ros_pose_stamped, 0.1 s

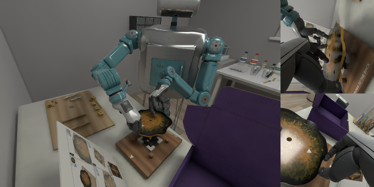R 577 -84 895, -11 7 -99, 59 81 -1, 8, tips 13 31 124, 15 65 125, 7 43 72. L 449 5 901, 55 37 -75, -75 62 -24, 35, tips 15 -12 124, 15 -81 125, 6 -44 74. Base. Camera 953 16 1288, -85 -18 -50, -24 97 5
right_pose: {position: {x: 0.5765, y: -0.0839, z: 0.8945}, orientation: {x: -0.310, y: -0.948, z: -0.018, w: 0.065}}
right_gripper: {position: 0.0078}
right_thumb: {thumb_x: 0.0132, thumb_y: 0.0315, thumb_z: 0.1236}
right_index: {index_x: 0.0149, index_y: 0.0653, index_z: 0.1252}
right_middle: {middle_x: 0.0066, middle_y: 0.0433, middle_z: 0.0721}
left_pose: {position: {x: 0.4488, y: 0.0052, z: 0.9013}, orientation: {x: -0.432, y: 0.829, z: 0.040, w: 0.352}}
left_gripper: {position: 0.0349}
left_thumb: {thumb_x: 0.0150, thumb_y: -0.0125, thumb_z: 0.1243}
left_index: {index_x: 0.0154, index_y: -0.0812, index_z: 0.1252}
left_middle: {middle_x: 0.0061, middle_y: -0.0436, middle_z: 0.0741}
base: {forward: 0.0000, left: 0.0000, turn_left: 0.000}

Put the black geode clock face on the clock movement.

right_pose: {position: {x: 0.5965, y: -0.0749, z: 0.8955}, orientation: {x: -0.301, y: -0.951, z: -0.022, w: 0.070}}
right_gripper: {position: 0.0105}
right_thumb: {thumb_x: 0.0153, thumb_y: 0.0292, thumb_z: 0.1241}
right_index: {index_x: 0.0150, index_y: 0.0655, index_z: 0.1252}
right_middle: {middle_x: 0.0065, middle_y: 0.0434, middle_z: 0.0724}
left_pose: {position: {x: 0.4732, y: 0.0083, z: 0.9023}, orientation: {x: -0.436, y: 0.826, z: 0.039, w: 0.354}}
left_gripper: {position: 0.0201}
left_thumb: {thumb_x: 0.0154, thumb_y: -0.0264, thumb_z: 0.1232}
left_index: {index_x: 0.0154, index_y: -0.0813, index_z: 0.1252}
left_middle: {middle_x: 0.0060, middle_y: -0.0435, middle_z: 0.0742}
base: {forward: 0.0000, left: -0.0001, turn_left: 0.000}
